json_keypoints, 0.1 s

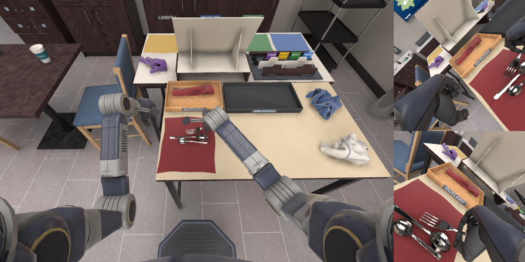R 560 -44 54, -1 0 -100, 100 5 -1, 0, tips 17 37 106, 19 54 108, 7 45 63, -10 43 56, -22 41 51. L 553 199 128, 0 0 -100, -98 20 0, 37, tips 15 -21 125, 21 -73 125, 4 -73 125, -13 -73 122, -27 -76 109. Base. Head 0 56. Camera 105 0 707, 56 0 -83, 0 -100 0
{"right": {"points": [560.9, -43.9, 174.4, 550.0, -44.8, 54.5, 570.0, -43.9, 54.3], "thumb": [17.5, 37.2, 106.4], "index": [19.2, 53.7, 107.7], "middle": [6.6, 45.1, 63.1], "ring": [-10.0, 43.3, 56.3], "little": [-21.8, 41.3, 51.3]}, "left": {"points": [553.1, 199.6, 248.4, 524.9, 204.7, 128.4, 580.9, 193.4, 128.4], "thumb": [14.9, -21.0, 124.6], "index": [21.0, -73.3, 125.2], "middle": [3.9, -72.9, 125.4], "ring": [-12.7, -73.4, 121.8], "little": [-27.3, -75.8, 109.3]}, "base": [0.0, 0.0, 0.000], "head": [0.000, 0.979]}

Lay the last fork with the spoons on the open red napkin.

{"right": {"points": [548.1, -14.0, 173.9, 537.2, -14.2, 54.0, 557.1, -12.7, 53.8], "thumb": [18.0, 41.9, 104.6], "index": [19.9, 50.3, 106.1], "middle": [6.6, 45.1, 63.0], "ring": [-10.2, 42.7, 56.8], "little": [-21.3, 40.9, 52.0]}, "left": {"points": [553.0, 199.6, 248.3, 524.8, 204.7, 128.3, 580.9, 193.3, 128.3], "thumb": [15.0, -20.9, 124.6], "index": [21.0, -72.5, 125.2], "middle": [3.8, -73.3, 125.5], "ring": [-12.7, -73.7, 121.8], "little": [-27.4, -75.9, 109.3]}}
